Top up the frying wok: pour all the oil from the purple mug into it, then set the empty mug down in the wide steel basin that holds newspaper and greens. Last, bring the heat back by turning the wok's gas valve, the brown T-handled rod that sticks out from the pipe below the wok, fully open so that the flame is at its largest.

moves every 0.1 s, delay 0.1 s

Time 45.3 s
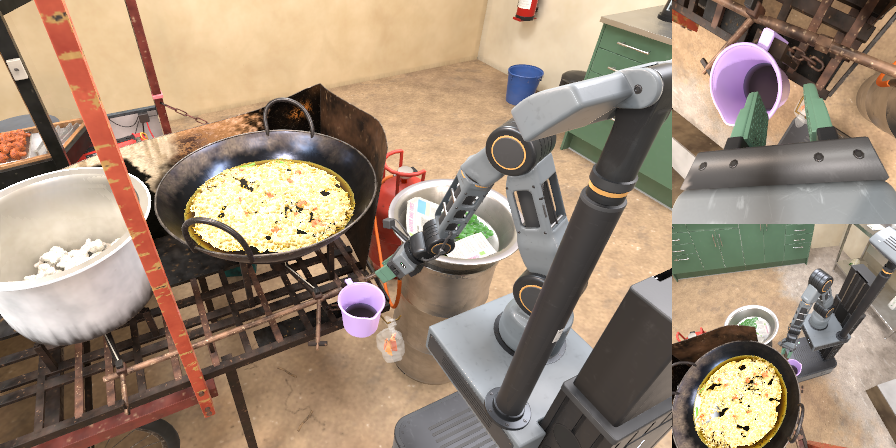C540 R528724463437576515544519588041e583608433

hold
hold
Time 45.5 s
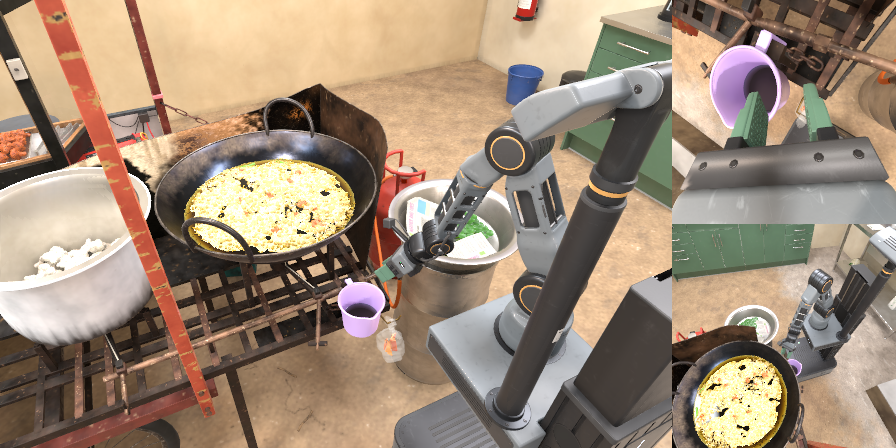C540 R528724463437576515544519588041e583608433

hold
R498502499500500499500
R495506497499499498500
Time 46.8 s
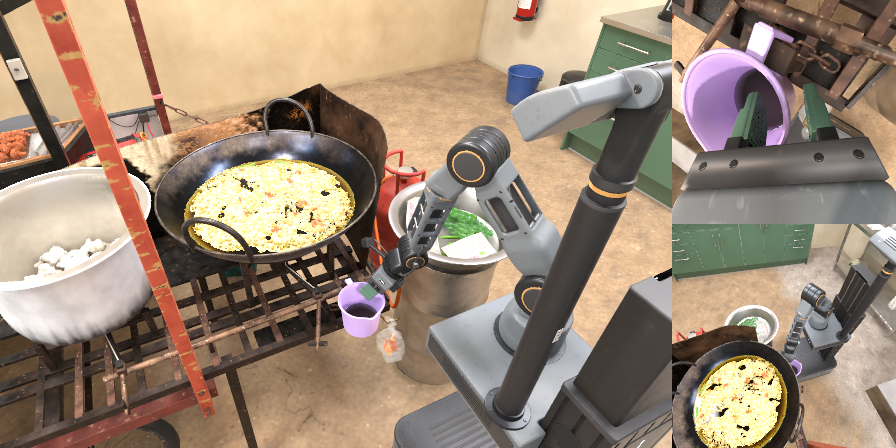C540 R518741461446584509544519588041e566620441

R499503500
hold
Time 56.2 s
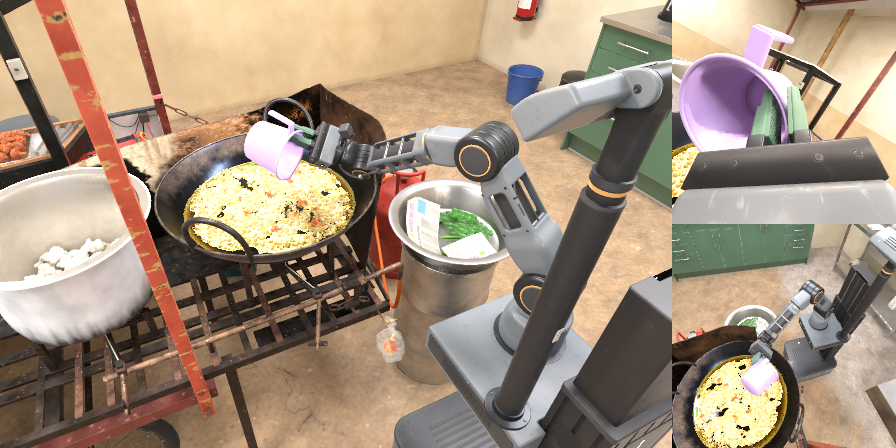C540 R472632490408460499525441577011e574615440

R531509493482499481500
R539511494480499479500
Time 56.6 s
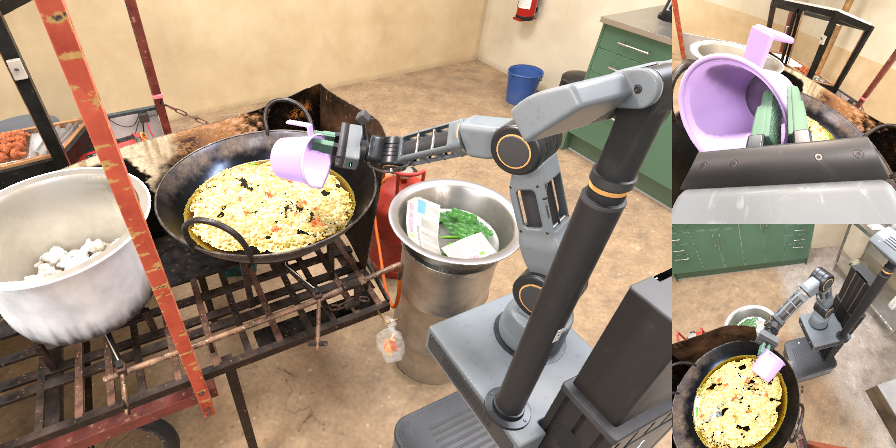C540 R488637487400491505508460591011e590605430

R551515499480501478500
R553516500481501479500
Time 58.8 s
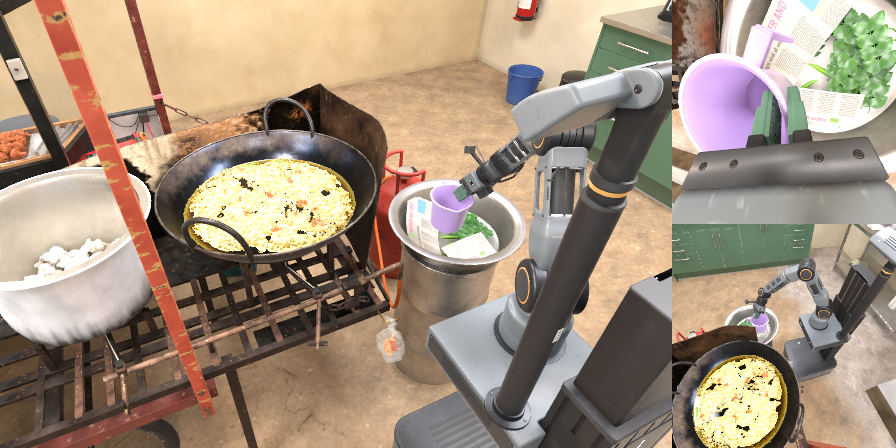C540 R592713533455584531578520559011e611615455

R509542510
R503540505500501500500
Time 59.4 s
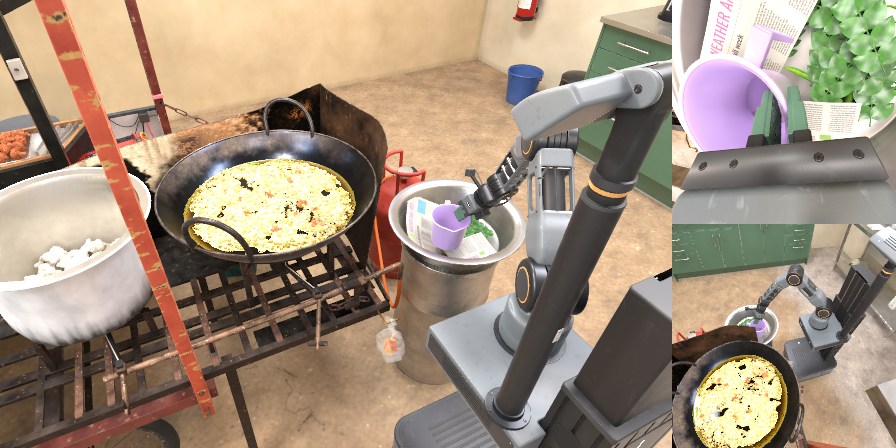C540 R595734536458584534581519555011e613626468

R500504500
hold
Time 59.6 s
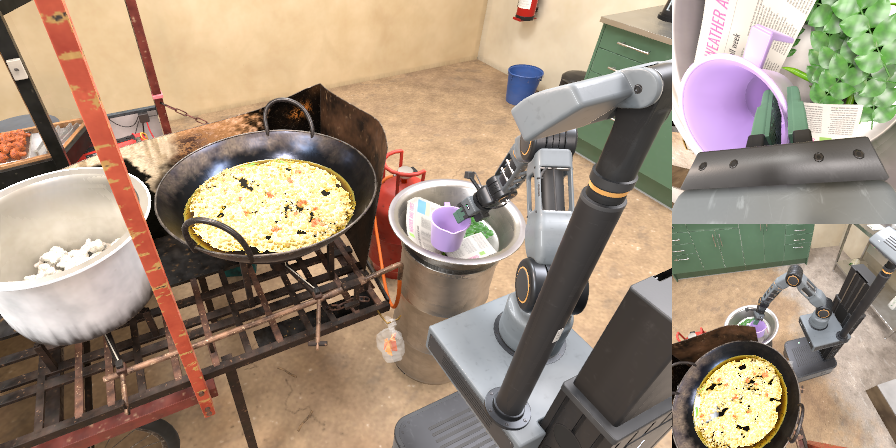C540 R594735536457584534581519555011e613626468

R500500500
hold
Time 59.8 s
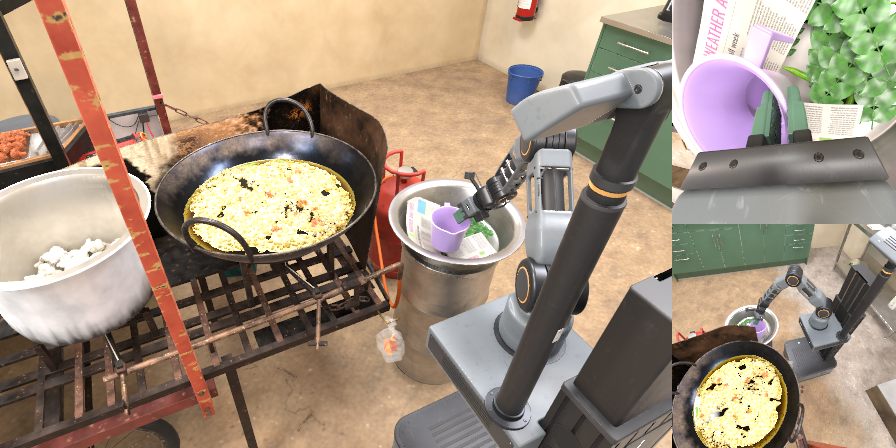C540 R595735536457584534581519555011e613626468

hold
R500502500
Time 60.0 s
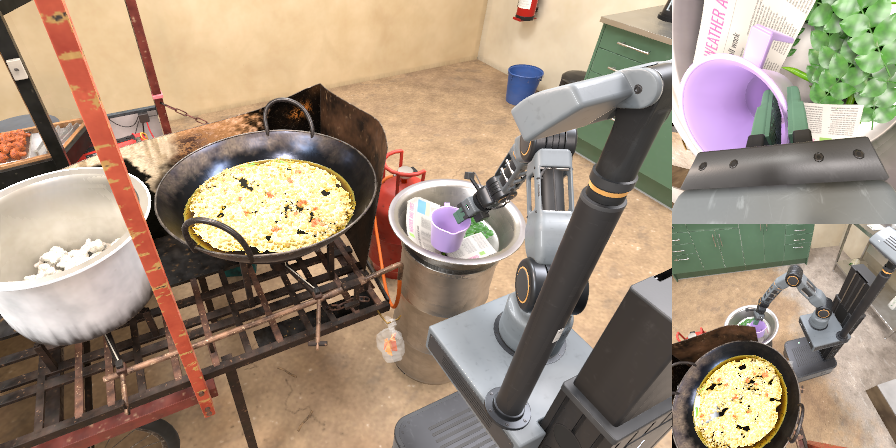C540 R594735536457584534581519555011e613626468

R500504500
R500505500
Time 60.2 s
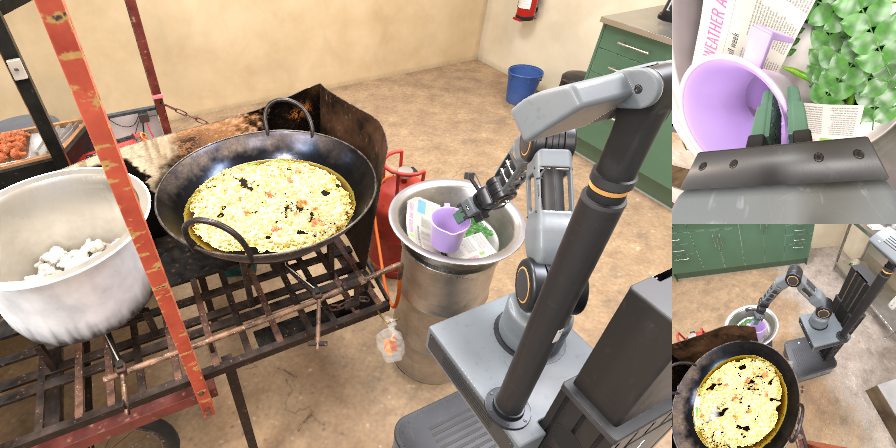C540 R594736536457584534581519555011e613627469

R500505500
R500505500
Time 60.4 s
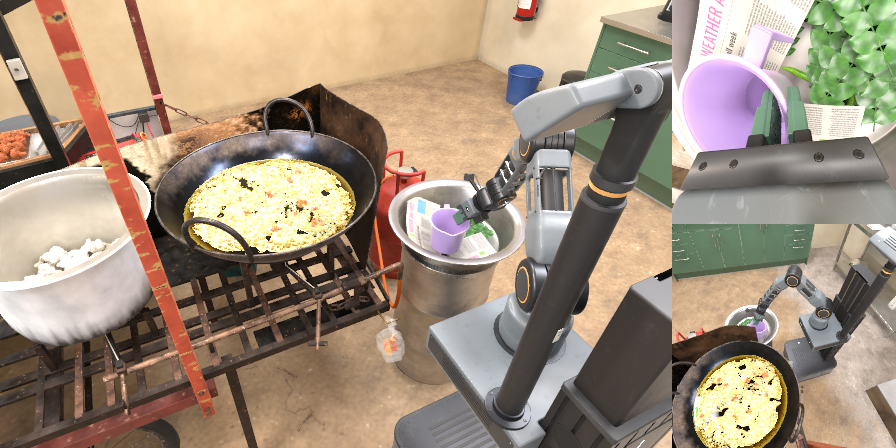C540 R594737536457584534581519555011e613628469

R500505500
R500505500
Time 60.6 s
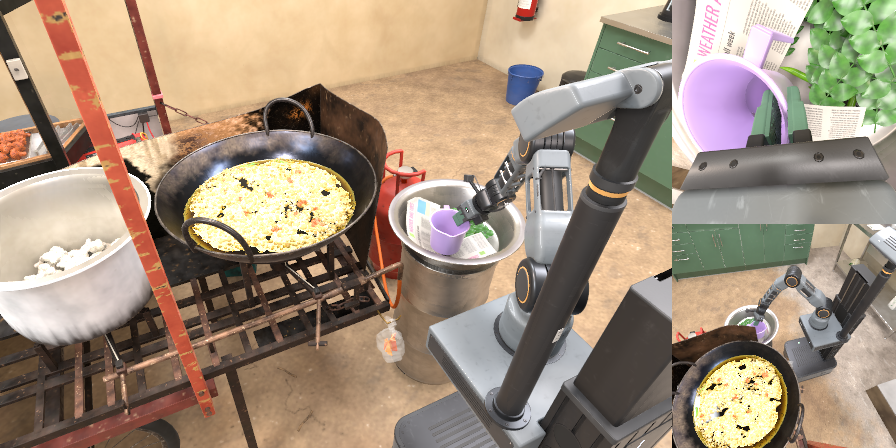C540 R594739536457584534581519555011e613629470

R500505499
R500505499
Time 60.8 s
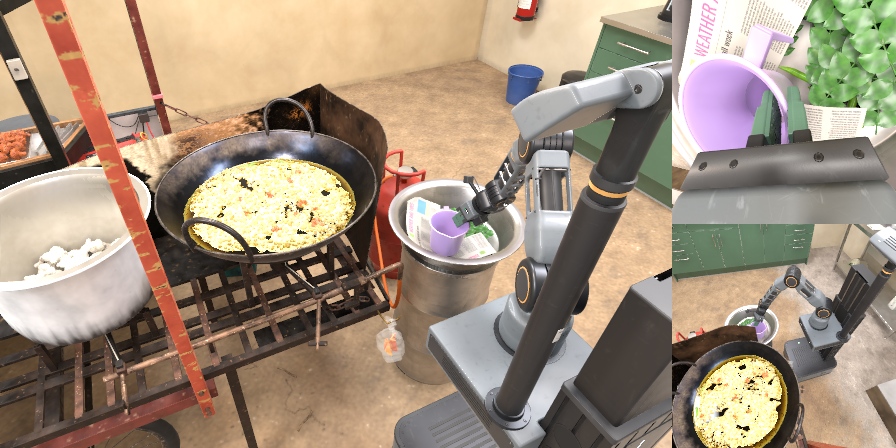C540 R594740536457584534581519555011e613629471

R500505500
R500505500
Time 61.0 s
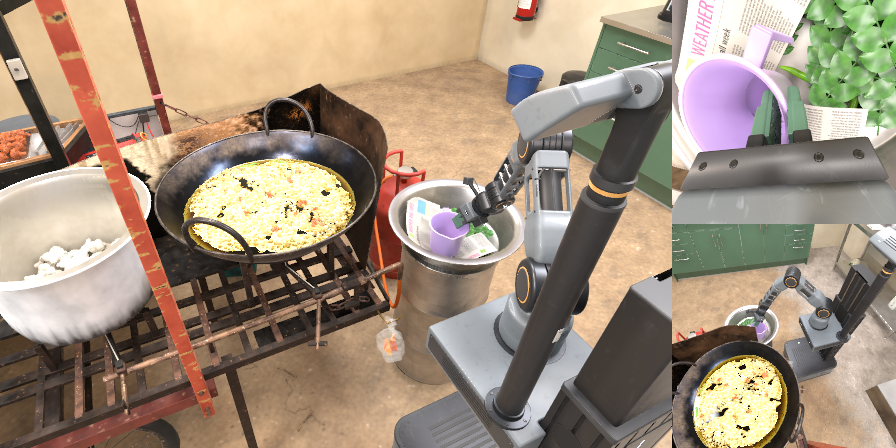C540 R594741536457584534581519555011e613630471

R500500500
hold
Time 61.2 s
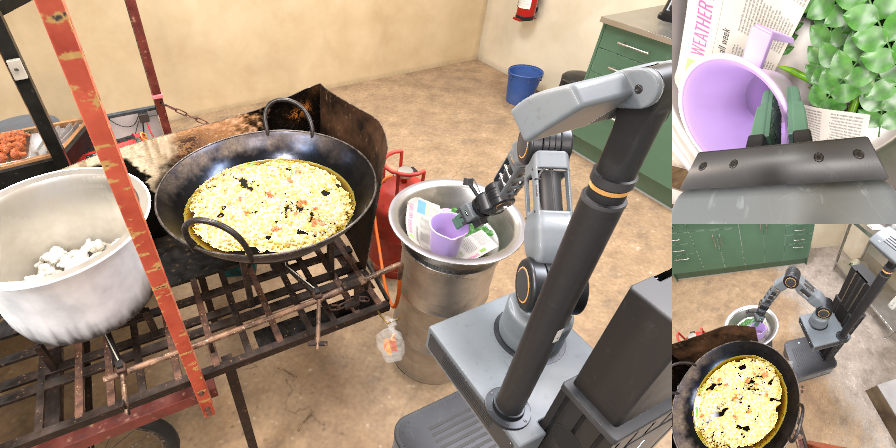C540 R595741536457584534581520555011e613630471

hold
hold
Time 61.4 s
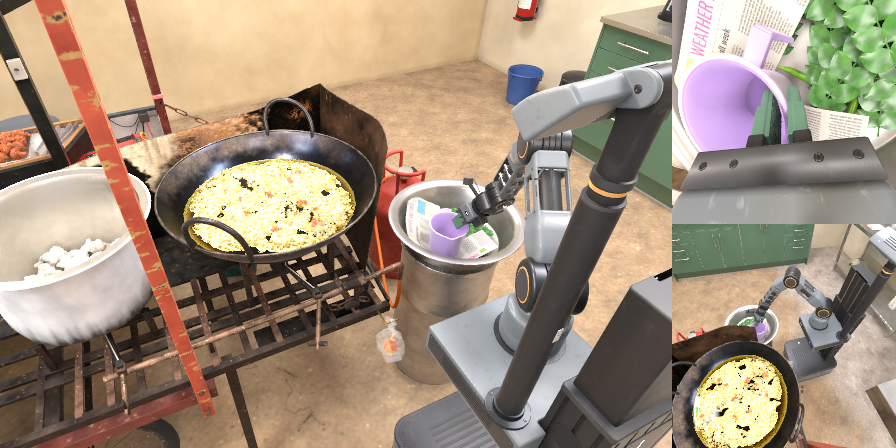C540 R594741536457584534581519555011e613630471

hold
hold
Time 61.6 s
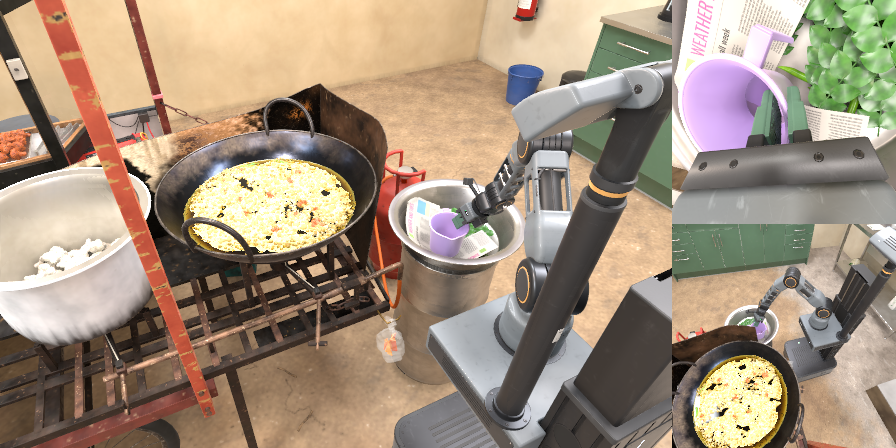C540 R594741536457584534581519555011e613630471

R500500500500500500530
hold
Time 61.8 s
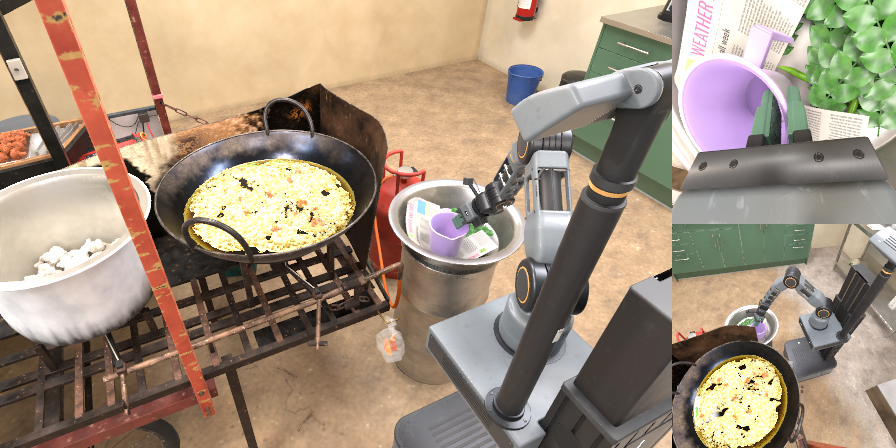C540 R594741536457584534581519555011e613630471

hold
hold
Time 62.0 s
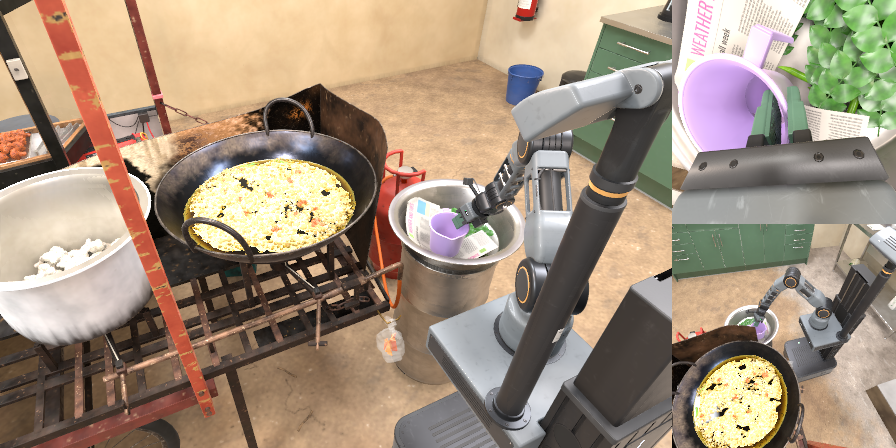C540 R594741536457584534581519555015e613630471

hold
hold
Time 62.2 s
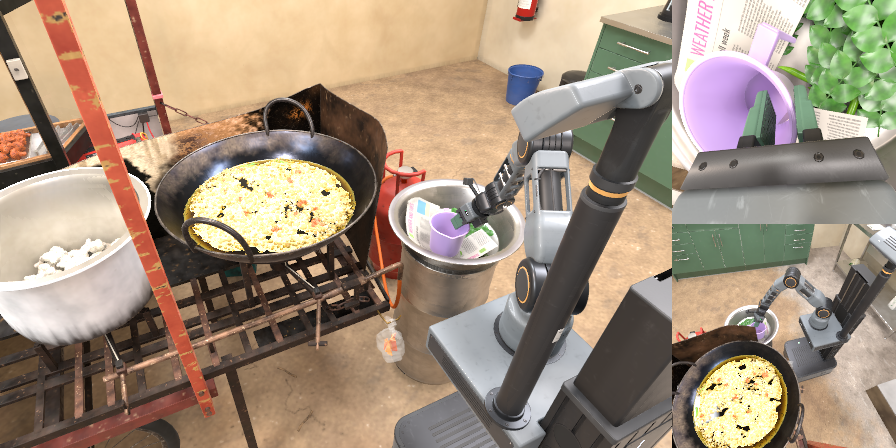C540 R594741536457584534581519555033e613630471

hold
hold
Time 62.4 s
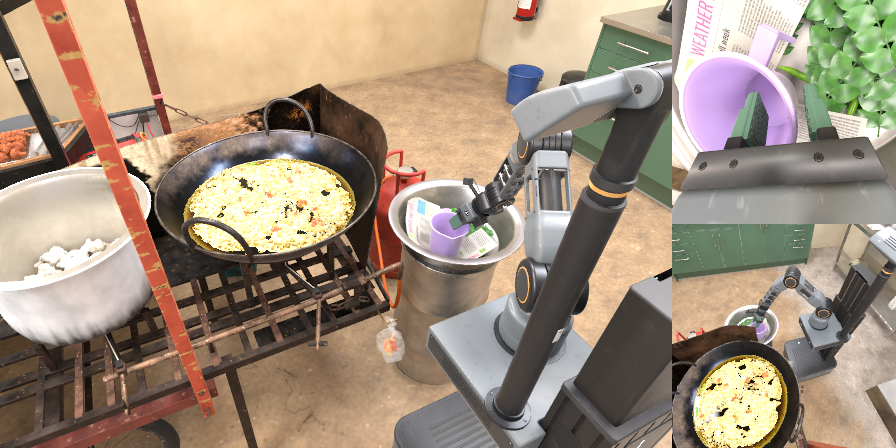C540 R594741536457584534581519555041e613630471

hold
hold
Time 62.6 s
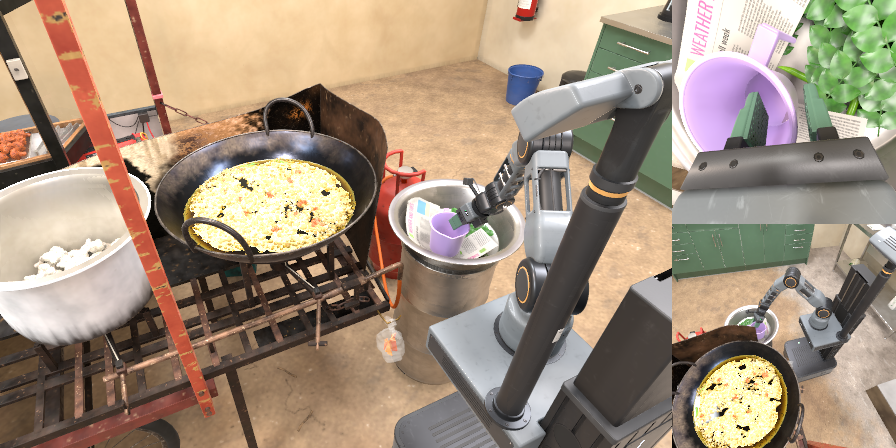C540 R594741536457584534581519555041e613630471

R501497499
R503492498
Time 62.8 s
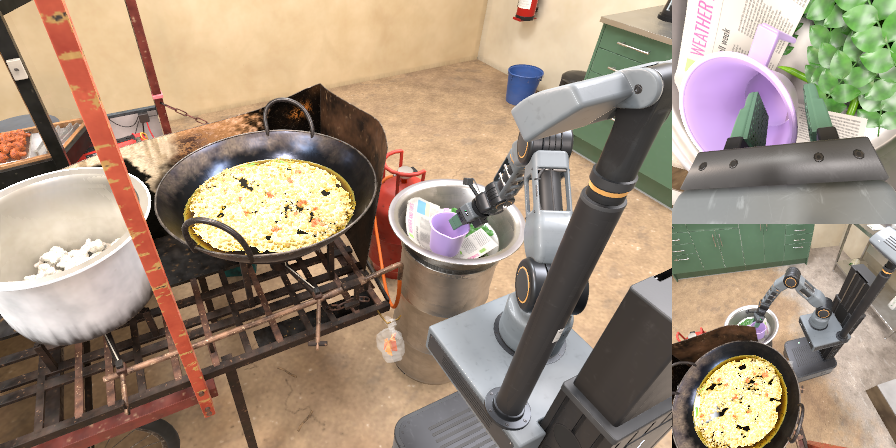C540 R595740536457584534581519555041e613630471

R505486496
R507479494
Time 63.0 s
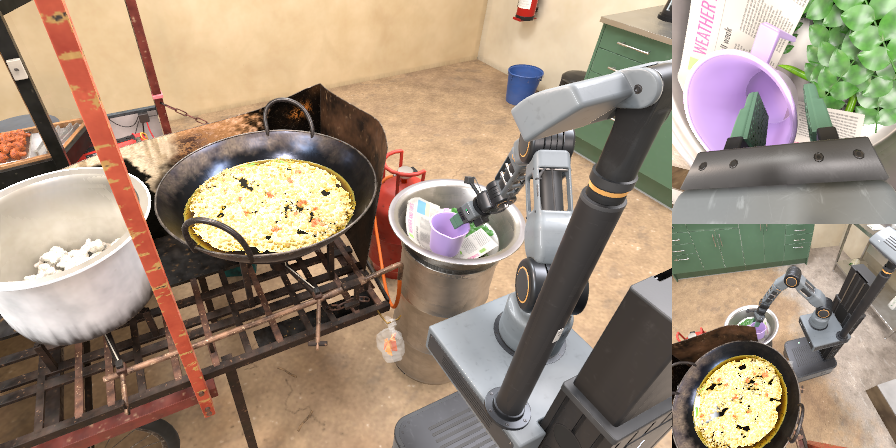C540 R596738535457584534581519555041e613627469

R508473493500499500500
R507469490499498499500
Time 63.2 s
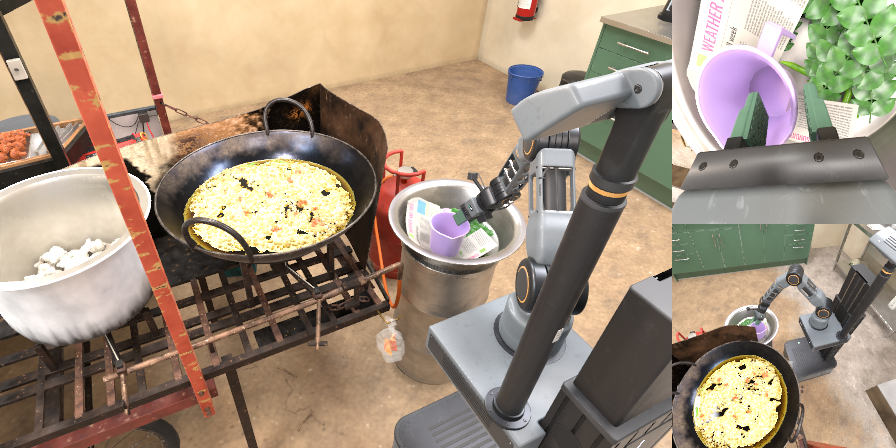C540 R597732533457584534581519555041e614623465

R501469483498493499500
R494472473496487498500
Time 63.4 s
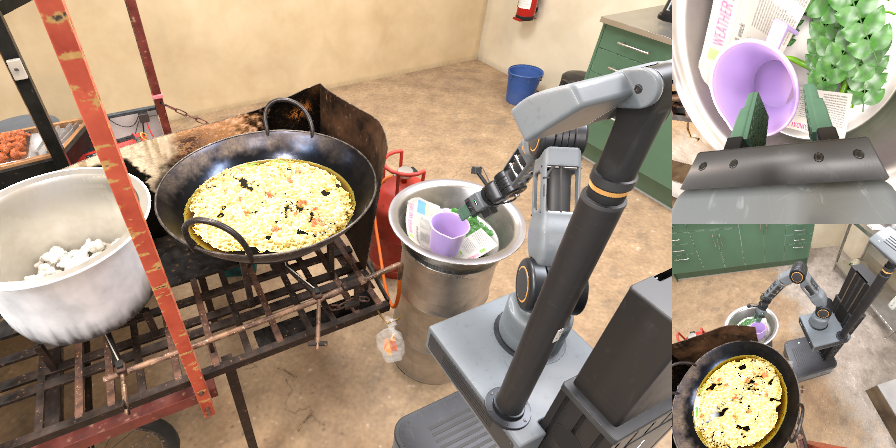C540 R598725529457585531579519559041e614618460

R486480462494479496500
R478489453492472495500
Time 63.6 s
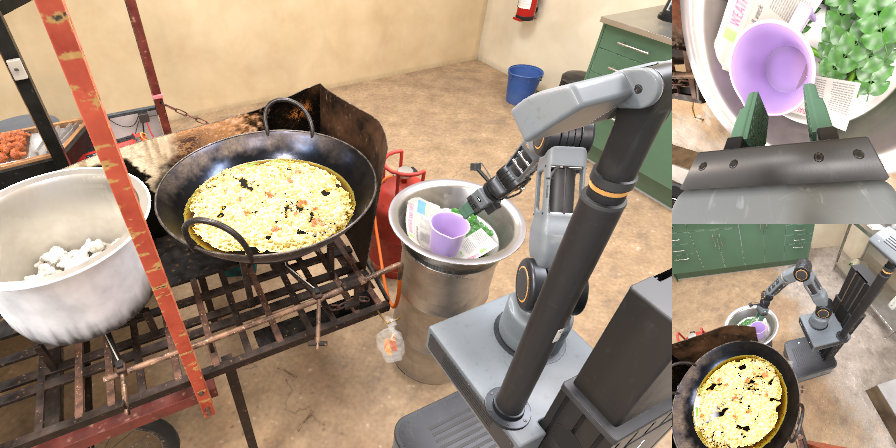C540 R596720521456587521570519569041e613614455

R474497448490469494500
R472503446489467492500
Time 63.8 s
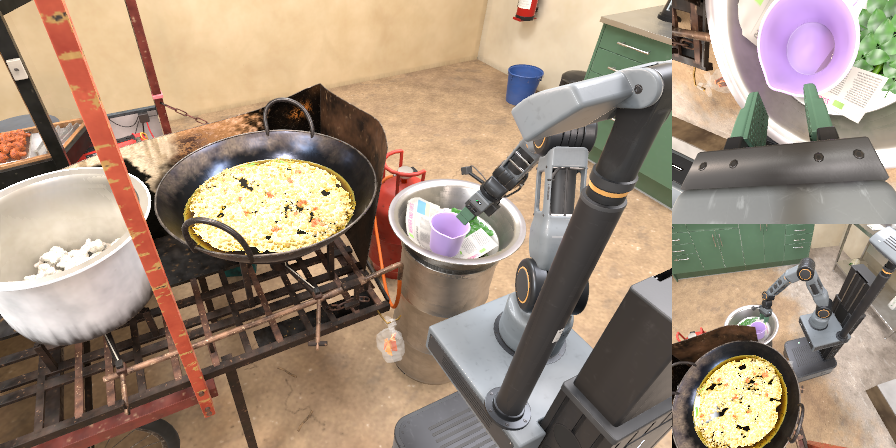C540 R590719510457590504553521582041e610612451

R472508447489466491500
R472511449489466489500
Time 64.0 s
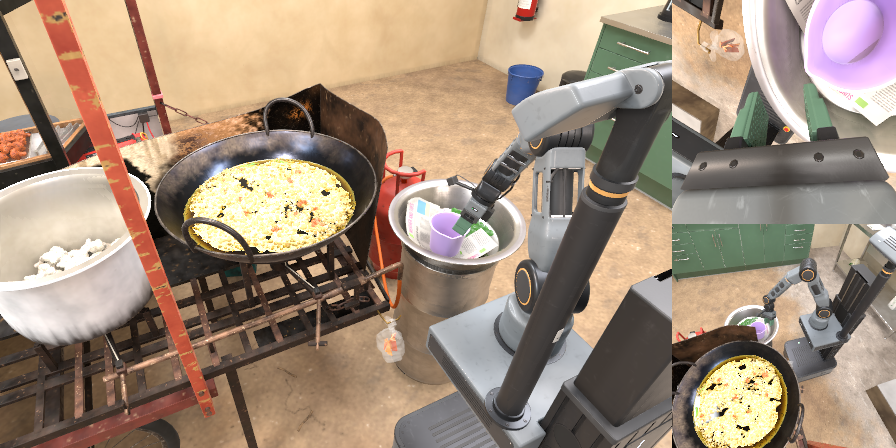C540 R584720498465593487533525591041e606611450

R474513452490467488500
R476514454491467487500
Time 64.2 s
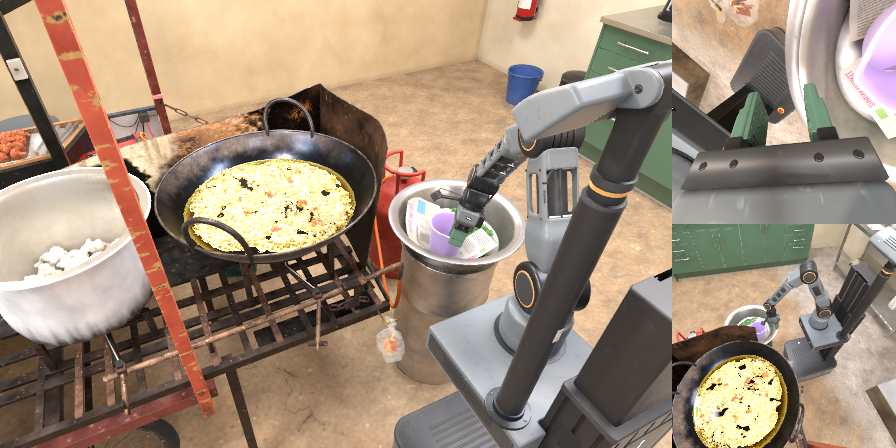C540 R579723487479594473512530595041e600611449

R477515457493467486500
R477515459495467485500
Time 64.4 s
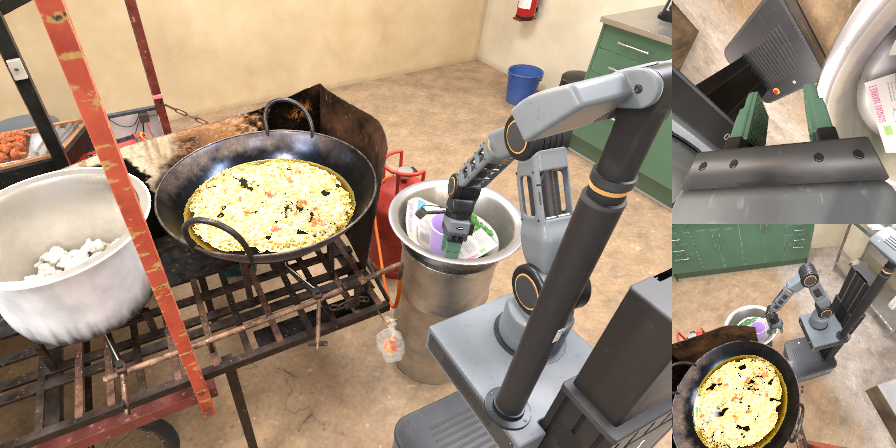C540 R574727478498594465491534593041e593612449

R478516461496466484500
R479516464498466484500
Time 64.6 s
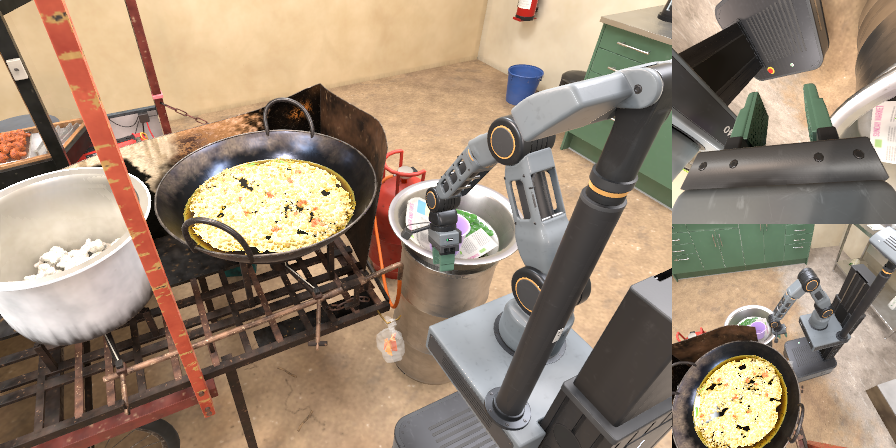C540 R569730469519592465472539588041e584614448

R478515467499466485500
R477514469500466485500
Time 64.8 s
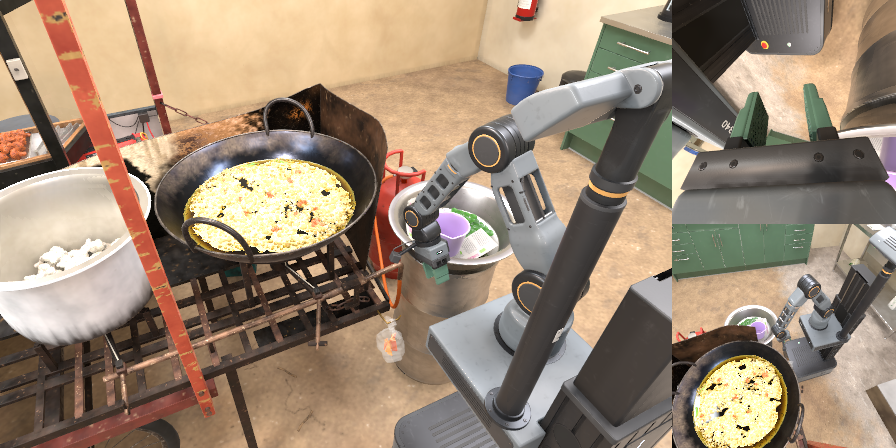C540 R564734462538588472455544578041e575617445

R476514471501466485500
R474513473501466485500
